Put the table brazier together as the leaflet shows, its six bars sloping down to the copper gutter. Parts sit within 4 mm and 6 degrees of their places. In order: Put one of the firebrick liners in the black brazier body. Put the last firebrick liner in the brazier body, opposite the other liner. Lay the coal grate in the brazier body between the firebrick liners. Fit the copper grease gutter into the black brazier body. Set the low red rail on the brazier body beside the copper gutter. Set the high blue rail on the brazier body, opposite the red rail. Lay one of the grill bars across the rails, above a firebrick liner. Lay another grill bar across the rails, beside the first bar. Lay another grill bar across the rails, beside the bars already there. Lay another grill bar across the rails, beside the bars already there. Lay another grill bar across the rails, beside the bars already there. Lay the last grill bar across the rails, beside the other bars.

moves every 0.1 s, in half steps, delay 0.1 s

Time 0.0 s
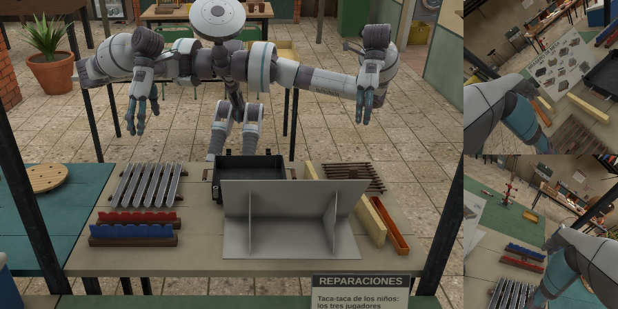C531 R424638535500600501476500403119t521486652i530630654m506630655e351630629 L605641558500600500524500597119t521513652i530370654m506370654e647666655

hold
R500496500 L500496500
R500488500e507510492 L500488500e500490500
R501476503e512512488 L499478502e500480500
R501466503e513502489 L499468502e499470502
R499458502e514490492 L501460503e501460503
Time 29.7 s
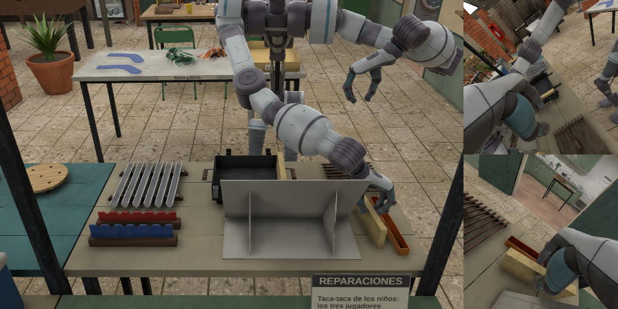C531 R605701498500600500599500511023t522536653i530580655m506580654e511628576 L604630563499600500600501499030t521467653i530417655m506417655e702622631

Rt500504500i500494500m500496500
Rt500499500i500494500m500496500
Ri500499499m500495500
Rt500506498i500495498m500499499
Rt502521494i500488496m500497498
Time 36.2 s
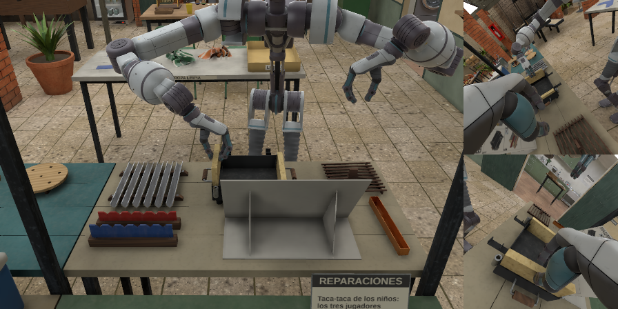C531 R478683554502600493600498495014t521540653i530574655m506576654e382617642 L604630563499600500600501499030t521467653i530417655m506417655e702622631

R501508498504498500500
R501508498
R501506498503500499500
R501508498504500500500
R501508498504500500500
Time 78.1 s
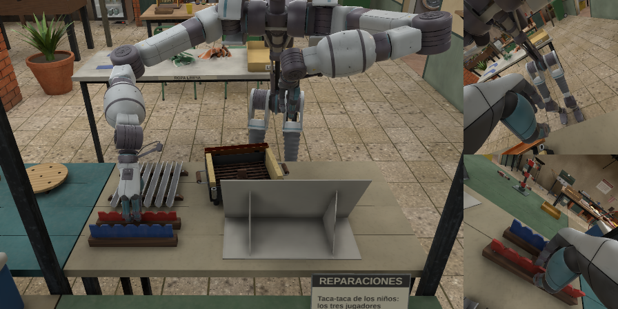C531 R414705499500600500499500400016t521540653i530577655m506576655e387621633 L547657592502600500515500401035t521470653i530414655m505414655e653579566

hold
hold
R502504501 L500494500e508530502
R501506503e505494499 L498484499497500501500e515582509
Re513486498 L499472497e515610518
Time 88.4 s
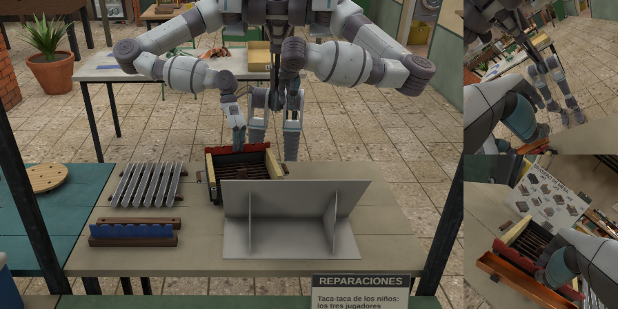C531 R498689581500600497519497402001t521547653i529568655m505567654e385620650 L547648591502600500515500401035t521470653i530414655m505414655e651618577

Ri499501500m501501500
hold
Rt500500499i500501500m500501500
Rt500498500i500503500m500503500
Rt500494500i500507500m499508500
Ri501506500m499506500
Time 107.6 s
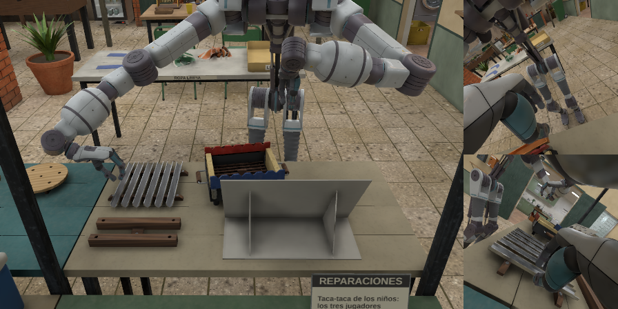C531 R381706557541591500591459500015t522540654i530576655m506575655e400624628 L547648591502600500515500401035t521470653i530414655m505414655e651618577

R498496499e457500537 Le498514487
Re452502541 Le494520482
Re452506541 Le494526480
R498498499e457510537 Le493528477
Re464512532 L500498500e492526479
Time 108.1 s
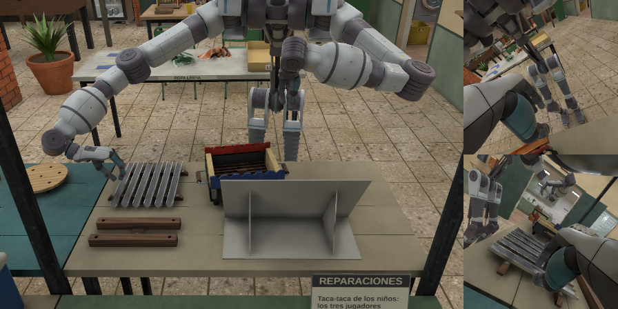C531 R381706557540592501592460499015t522540653i530576655m506575655e389625637 L547648591502600500515500401035t521470653i530414655m505414655e650624573

R500500500e473512526 L500500500e493524481
Re480510518 L500500500e494520487
R500502500 L500502500e495514492
R500500500
hold
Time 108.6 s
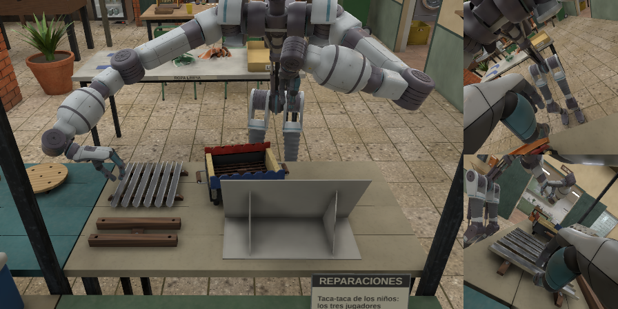C531 R381706557541591500591459500015t522540654i530576655m506575655e384628641 L547648591502600500515500401035t521470653i530414655m505414655e649628569

hold
L500502500
hold
R500504500t500503500i500497500m500498500
R504512498t500505499i500496499m500498499
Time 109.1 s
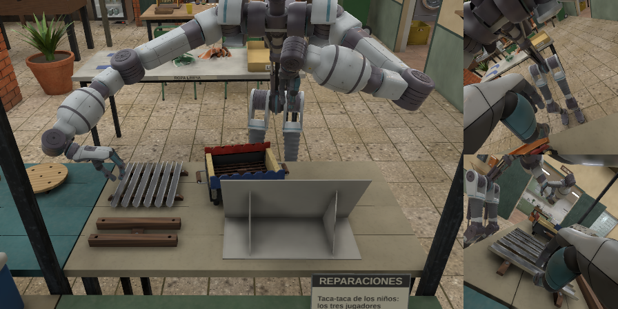C531 R381706557541591500591459500015t522540654i530576655m506575655e385628641 L547648591502600500515500401035t521470653i530414655m505414655e649628569

R505518496499500502500t501512497i500492497m500496498
R505522496t500501500i500499500m500499500
R503522499i500502501
R503522499
R500516500
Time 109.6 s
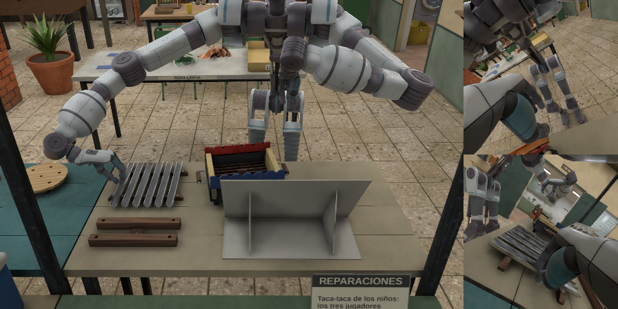C531 R382711557540592500592460500008t522545653i530572655m506573654e386630639 L547648591502600500515500401035t521470653i530414655m505414655e649628569

R497510501
hold
R500502500
Ri500499499
Rt500502500i500498499
R500504500t500505500i500499500
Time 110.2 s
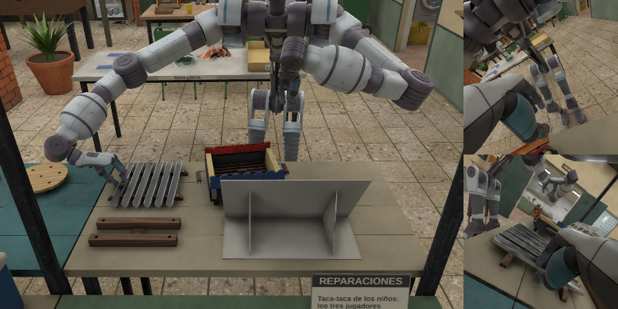C531 R382712556540592500592460500010t522544653i530574655m506574655e387631638 L547648591502600500515500401035t521470653i530414655m505414655e649628569

R500506500i500499500
Rt500505500i500499500
hold
Rt500503498i500496498m500498499
Rt501508496i500492497m500496498
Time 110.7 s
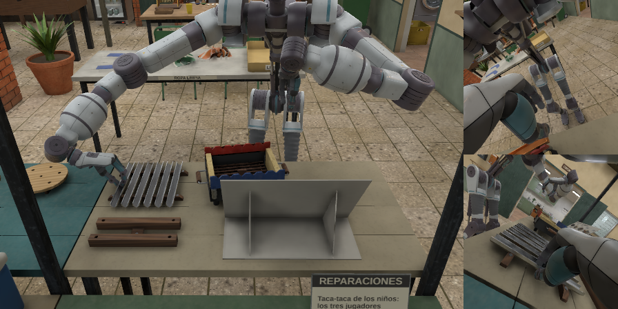C531 R382713556540592499592460500002t522551653i530573655m506573654e387631638 L548648591502600500515500401035t521470653i530414655m505414655e649628569

Rt501513494i499488496m500494497
Rt501512495
Rt501511496
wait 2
Ri500489496
hold
R498498499
R498482499
R503462499
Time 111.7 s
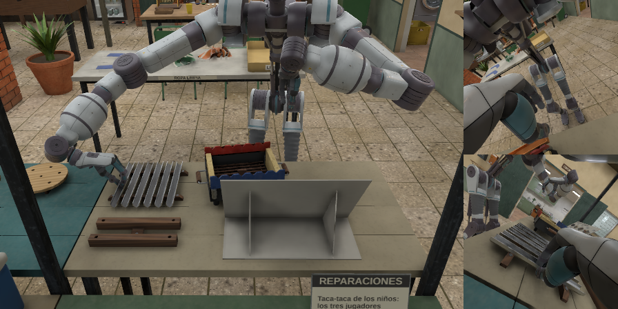C531 R382712556540592500592460500000t522553651i529571654m506572653e386631639 L547648591502600500515500401035t521470653i530414655m505414655e649628569

R514446499
R531440500500498500500e474466536
R558438498e472464539
R580438495498496499500e474466543
R600440493498496499500e478472540
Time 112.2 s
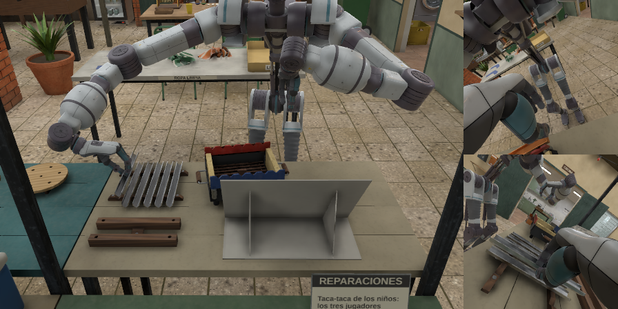C531 R393697556539592500592461502000t522553651i529571654m506572653e380622649 L547648591502600500515500401035t521470653i530414655m505414655e649628569

R610442492498496499500e483478532
R617446492497494498500e489484522
R621450489498494496500e495488509
R624454489498494496500e498490499
R626458490497494498500e501496491
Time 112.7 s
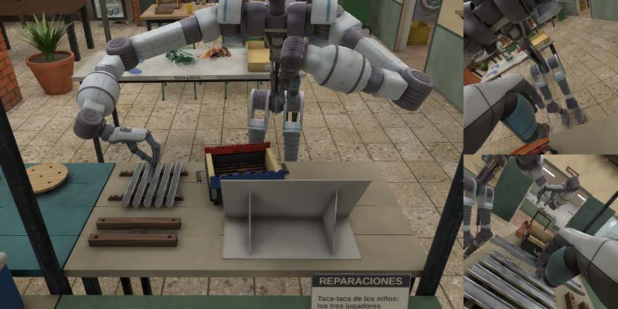C531 R424684554539592501592461507000t522553651i529571654m506572653e377618653 L547648591502600500515500401035t521470653i530414655m505414655e649628569

R626460490497494498500e505498484
R627464488498494496500e508500475
R628466489498494496500
R630474495498494499500
R630478497498496499500e515510464
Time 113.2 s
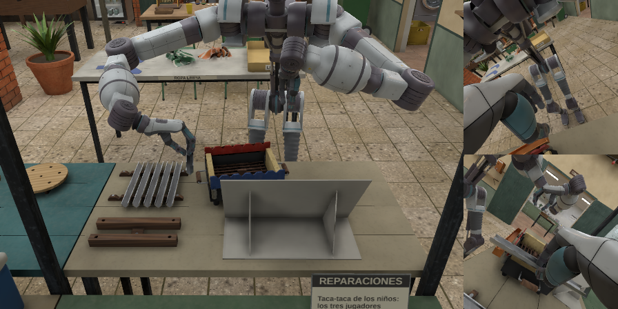C531 R457675552539592501591462512000t522553651i529571654m506572653e379618647 L547648591502600500515500401035t521470653i530414655m505414655e649628569

R631482500497496498500e517508461
R631486505497496498500e522512457
R630490509497496498500e524514456
R631496512e526516453
R632500514e527518451
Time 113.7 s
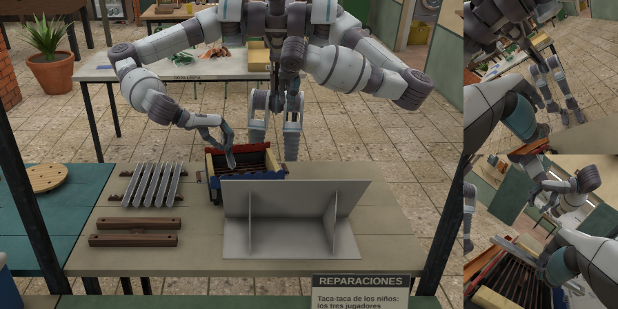C531 R490672554538592501591462516000t522553651i529571654m506572653e385621636 L547648591502600500515500401035t521470653i530414655m505414655e649628569

R625504518e532522451
R614506516499500497500e533518454
R596512516e529516459
R576518513e525516466
R551522508
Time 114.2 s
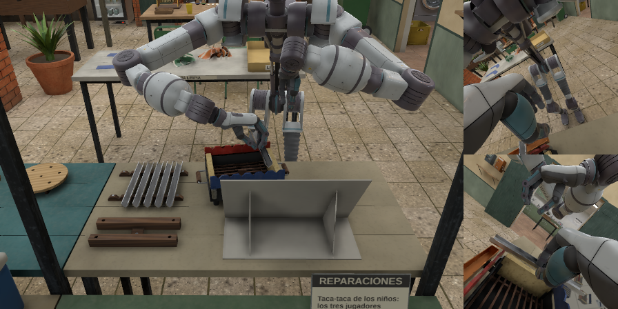C531 R518675558539592501591462516000t522553651i529571654m506572653e392625625 L548648591502600500515500401035t521470653i530414655m505414655e649628569

R528520503
R511512502
Rt501510496m500496499
R500498500
hold
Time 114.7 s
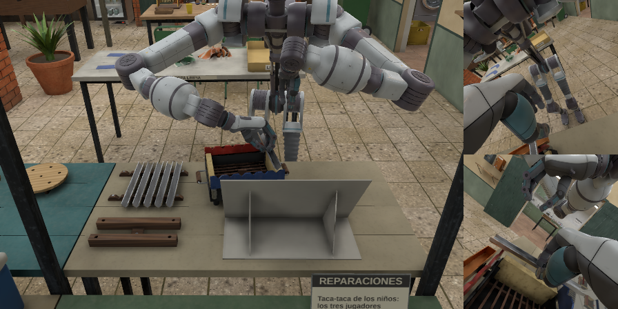C531 R521678559539592501591461516000t522553651i529571654m506572654e394627623 L547648591502600500515500401035t521470653i530414655m505414655e649628569

hold
hold
R502508501497500498500
R501518503495502497500
R501522503
R500518500
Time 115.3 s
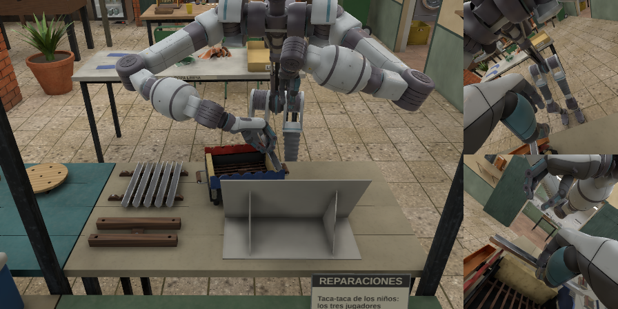C531 R522681559540591498590460516000t522553651i529570654m506571654e394629625 L547648591502600500515500401035t521470653i530414655m505414655e649628569

R500514500
R500514500
hold
hold
hold
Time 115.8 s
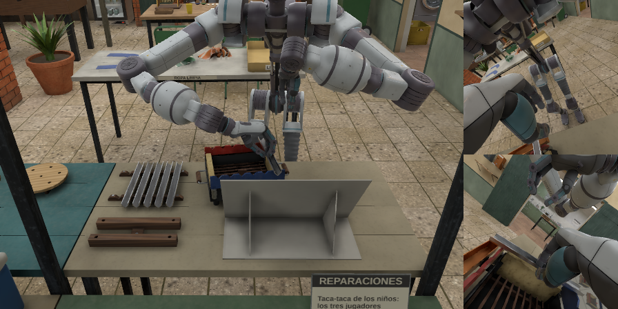C531 R522684559541591498590460516000t522553651i529570654m506571654e394631625 L547648591502600500515500401035t521470653i530414655m505414655e649628569

R500502500t500505498i500495498m500498499
Rt500500501i500500501m500500501
Rt500499500i500501500m500501500
hold
Rt500499499i500501499m500502499
hold
R498492499
R496474500e493482500
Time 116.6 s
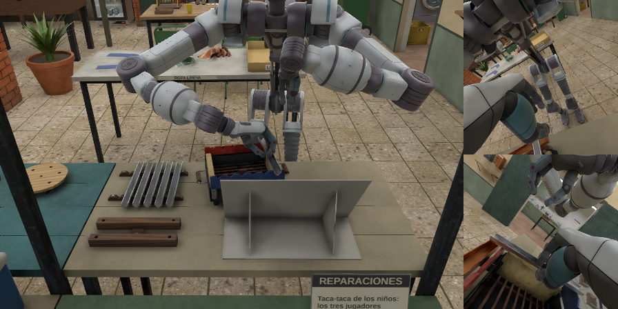C531 R522683559541591498590460516002t522551651i529573654m506574654e394631625 L547648591502600500515500401035t521470653i530414655m505414655e649628569

R489464498i500499500m500501501e489476503
R484468500t500498501m500500501e489480507
R468478502t500495501m500499500e484486518
R448482501t500494502e477486530
R420490501t500495501m500499500e467486546
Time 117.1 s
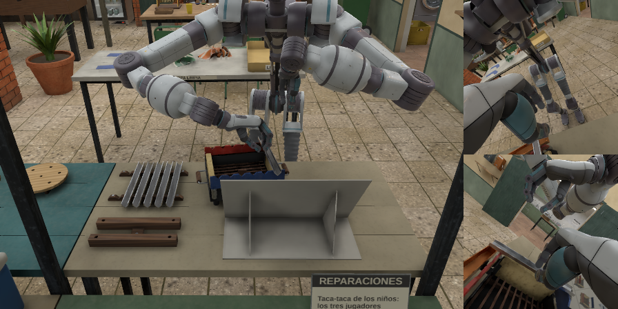C531 R515676559540591498590460516006t521547652i529572654m506574654e390625629 L548648591502600500515500401035t521470653i530414655m505414655e649628570

R398496501501502498500t500496501i500501501e463486557
R380502502e462484566
R371506501503504499500e465482565
R367510499504504500500e470482561
R367518499505504503500e476486555
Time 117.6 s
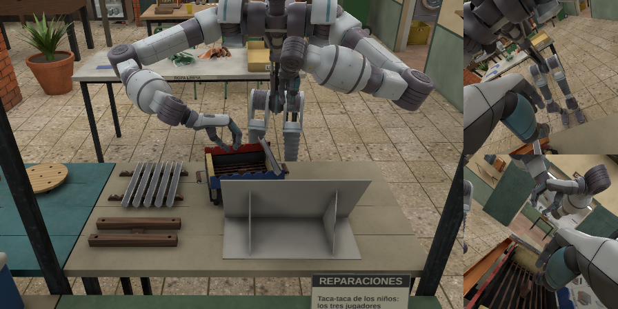C531 R484677559542591498590459513010t521543653i529573655m506573654e381621645 L547648591502600500515500401035t521470653i530414655m505414655e649629569

R368520497503504502500e480486549
R368524497504506500500e483488543
R368528497504506500500e486488534
R368528494503506502500
R369532495505506503500
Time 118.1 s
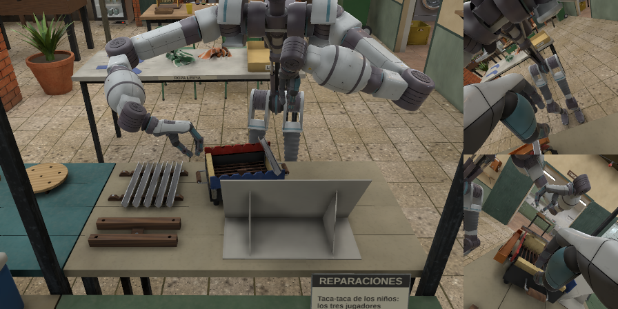C531 R449682558542591498591459508010t521543653i529573655m506573654e376618656 L547648591502600500515500401035t521470653i530414655m505414655e649628569

R371538497506506501500
R372540495503506502500e500502500
R372542495503506502500e502504492
R374544496503504502500e508510484
R376548497503504502500e511518474
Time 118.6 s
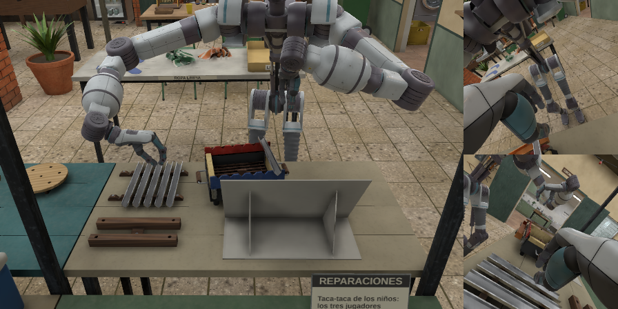C531 R416692557542591499591458501010t521543653i529573655m506573654e377620656 L547648591502600500515500401035t521470653i530414655m505414655e649628569

R387548497e514520469
R403550497e518522462
R428548499
R453544500
R477534500
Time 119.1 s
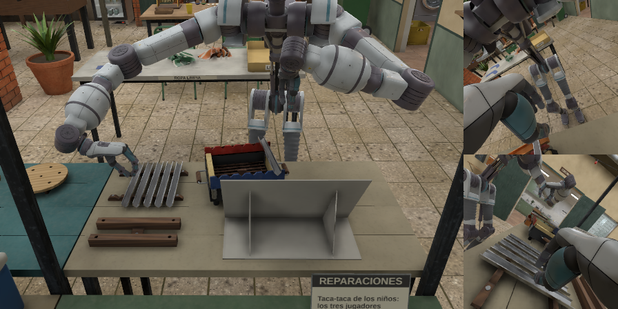C531 R393704557542591499591458500010t521543653i529573655m506573654e381626648 L547648591502600500515500401035t521470653i530414655m505414655e649628570

hold
R499504497501500503500
hold
hold
hold
R501510498
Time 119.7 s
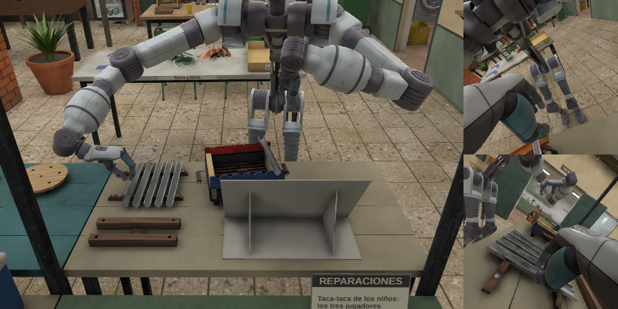C531 R392706557541591500591459500010t521543653i529573655m506573654e382627647 L547648591502600500515500401035t521470653i530414655m505414655e649628570

R503518499
R503524499
R500522500
R500520500
R500516500
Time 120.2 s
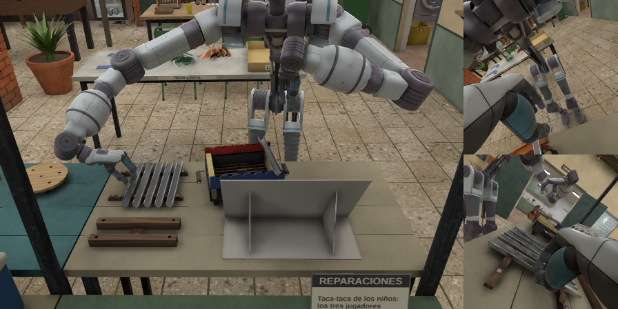C531 R392710557541591500591459500010t521543653i529573655m506573654e383630645 L547648591502600500515500401035t521470653i530414655m505414655e649628570

R500510500
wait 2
Ri501499499
Rm501499500
hold
R500502500t500503500i499500500m500499500
R500504500t500504500
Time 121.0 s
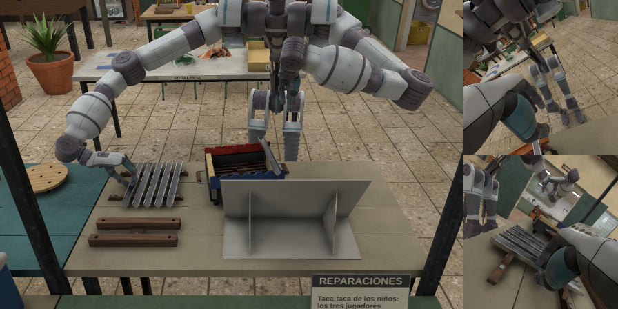C531 R392712556541591500591459500011t521543653i530574654m506574655e384631645 L547648591502600500515500401035t521470653i530414655m505414655e649628570

Rt500504500
R500504500t500504500
Rt500504500
Rt500504500
Rt500500499i500498499m500498499
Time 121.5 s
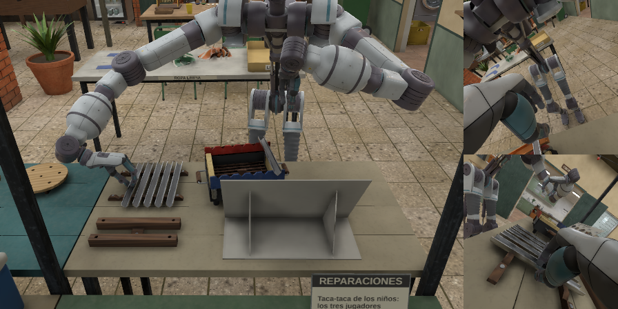C531 R392713557541591499591459500004t522549653i529574655m506574655e384631645 L547648591502600500515500401035t521470653i530414655m505414655e649628570

Rt500505498i500495499m500497499
Rt501510496i500491497m500495498
R498502499t501514495i500490497m500494498
hold
Ri500491497m501494498
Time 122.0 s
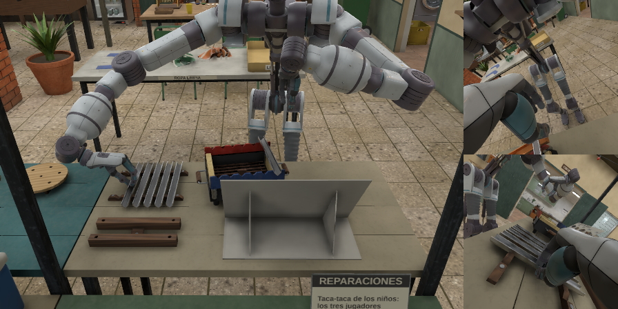C531 R392713556541591499591459500000t522554651i530572654m505572654e384631644 L548648591502600500515500401035t521470653i530414655m505414655e649628570

R498492499
R500474500t501510496
R508456498e484474514
R525446494501500498500e483470516
R547442491e483472520
R572440485500498500500e484476523
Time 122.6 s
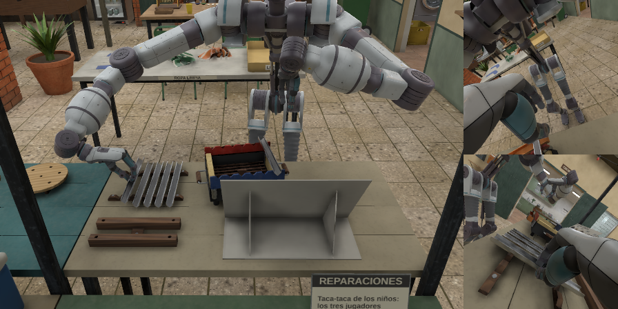C531 R395704556541591500591459500000t522553652i530571654m506571654e381625648 L547648591502600500515500401035t521470653i530414655m505414655e649628569

R593436482e486476519
R611436483498496499500e489478514
R619434486497494498500e491480506
R624436489497492498500e496484500
R626440492497492498500e499488495
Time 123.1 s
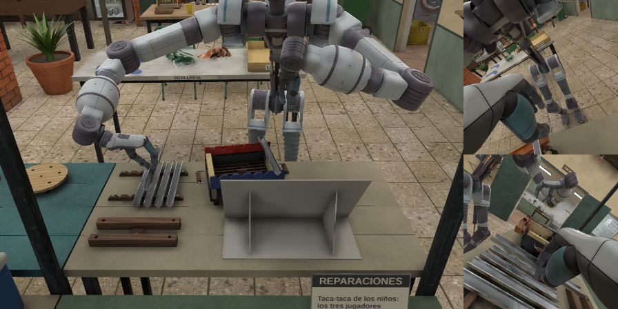C531 R422688552540592500592460504000t522553652i530571654m506571654e378619652 L547648591502600500515500401035t521470653i530414655m505414655e649628569

R629442496497492498500e501492491
R630448502497492498500e504496486
R631452505497492498500e505498480
R632458506497492498500e509500473
R636468510497492498500e514506466
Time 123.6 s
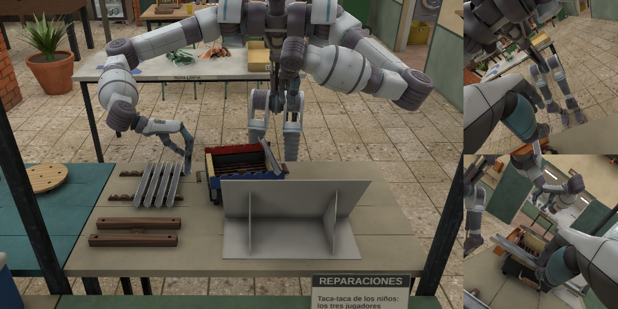C531 R455675552539592501591461511000t522553652i530571654m506571654e379618647 L547648591502600500515500401035t521470653i530414655m505414655e649629569

R637474509497494498500e517508461
R638486511498494499500e523514455
R635498512499496497500e527518451
R634504511e530520450
R622516511e530524450
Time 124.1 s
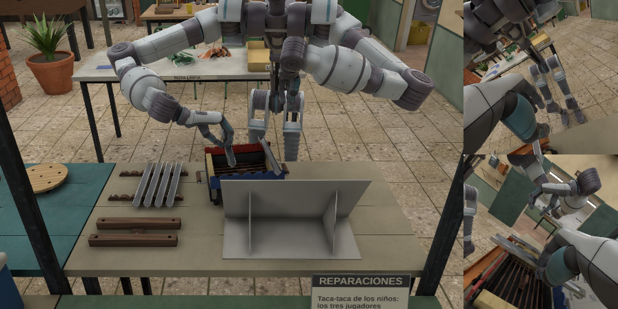C531 R490671555539592501591461517000t522553652i530571654m506571654e385621635 L547648591502600500515500401035t521470653i530414655m505414655e649628570

R603522508e529524457
R574524505
R547526503
R524524503
hold
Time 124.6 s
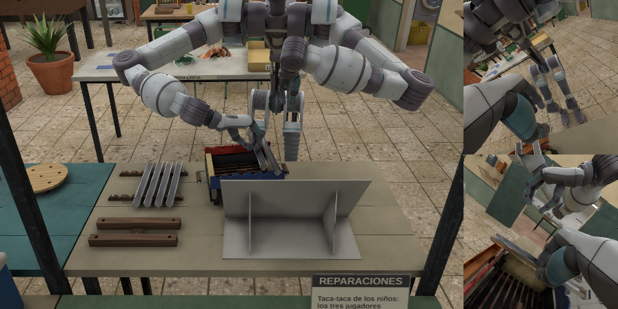C531 R511677557539592502591461517000t522553652i530571654m506571654e391626628 L548648591502600500515500401035t521470653i530414655m505414655e649628569

hold
R500498500
hold
hold
hold
R498506499498496496500t502512496m500495497
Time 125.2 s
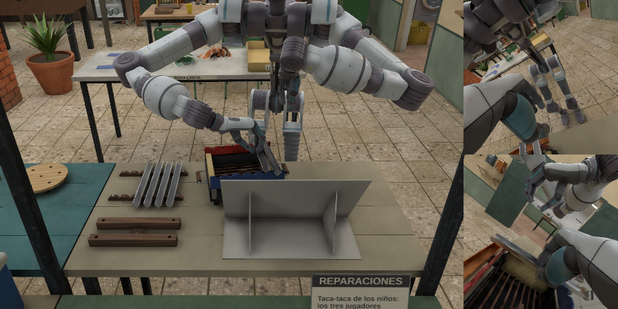C531 R512678557540592501590461517000t522553652i530571654m506571654e391626628 L547648591502600500515500401035t521470653i530414655m505414655e649628569

R497516498497494493500
R497522498497496493500
R498520499
R499516497
R500512500
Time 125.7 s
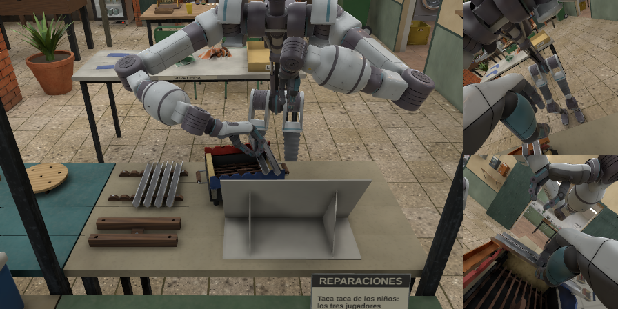C531 R511682556543590501588458520000t522553652i530571654m506571654e392631629 L547648591502600500515500401035t521470653i530414655m505414655e649628569

hold
R500502500
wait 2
Rt501508497i500493498m500496498
Rt500503499i500498499m500498499
Rt500499500i500500499m500501500
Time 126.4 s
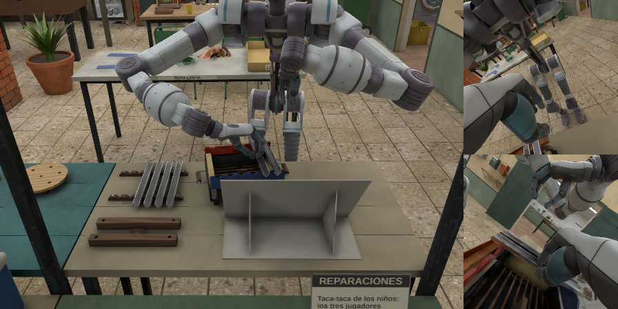C531 R512683557543590501588458520000t522553652i530572654m506572654e392631628 L547648591502600500515500401035t521470653i530414655m505414655e649628569

Ri500500499
Rt500499500i499500500
Rt500499500i499500500m500501500
R499496502t500498500i500501500
R496482500i501500500m500501499e497484498
R489466498e492478498
